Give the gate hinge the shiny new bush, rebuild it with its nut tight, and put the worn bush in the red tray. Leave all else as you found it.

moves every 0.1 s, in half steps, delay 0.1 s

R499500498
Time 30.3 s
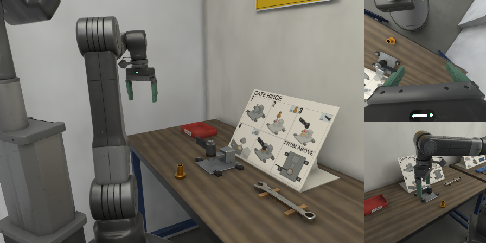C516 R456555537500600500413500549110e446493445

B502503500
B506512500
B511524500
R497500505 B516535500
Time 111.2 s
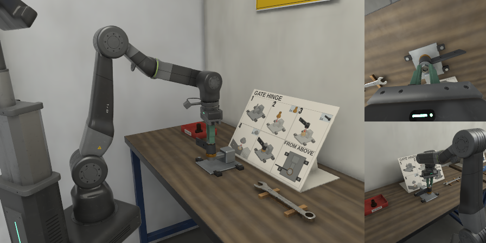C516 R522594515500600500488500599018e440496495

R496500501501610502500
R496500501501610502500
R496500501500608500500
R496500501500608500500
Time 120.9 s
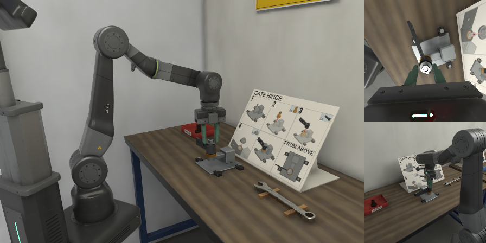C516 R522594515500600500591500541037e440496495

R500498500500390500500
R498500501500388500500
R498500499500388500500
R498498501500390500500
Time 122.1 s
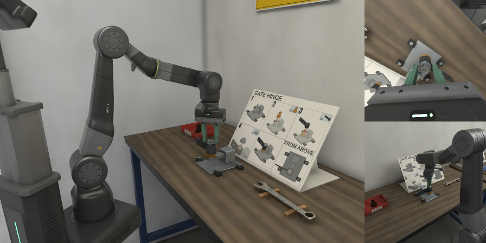C516 R522594515500600500405500531037e440496495

R498500499500388500500
R498498501500388500500
R498498501499390498500
R498498501501390498500
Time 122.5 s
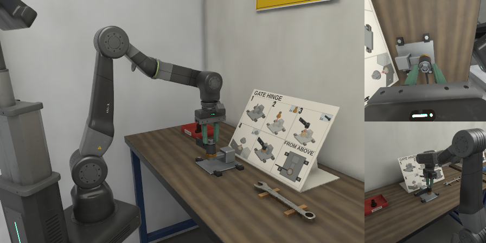C516 R522594515500600500419500441037e440496495

R498498501500388500500
R498498499500388500500
R498500501500398500500
R498500499500410500500
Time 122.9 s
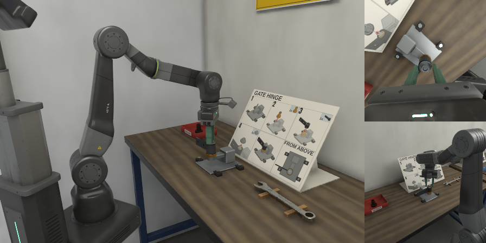C516 R522594515500600500479500402037e440496495

R498498501500432500500
R498498501500458500500
R498498501500478500472
hold
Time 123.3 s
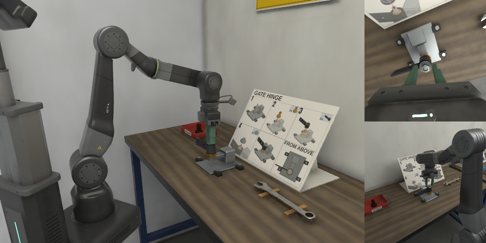C516 R522594515500600500522500403037e440496495

hold
hold
hold
hold
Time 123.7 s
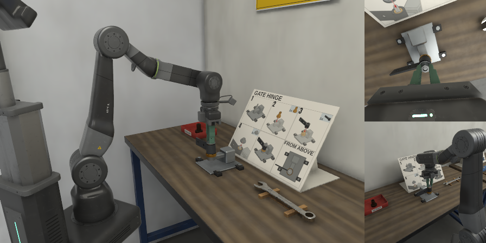C516 R522594515500600500524500403018e440496495

R498500501502514499500
R498500501502542499500
R498500501500572500500
R498500501500596500500
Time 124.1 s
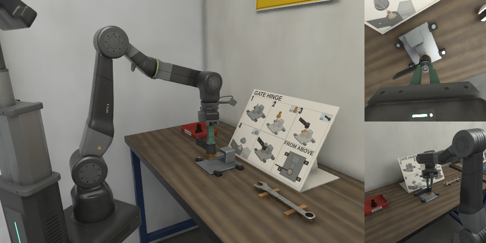C516 R522594515500600500494500400018e440496495

R498500501500610500500
R498500501500614500500
R498500501500614500500
R498500499500612500500
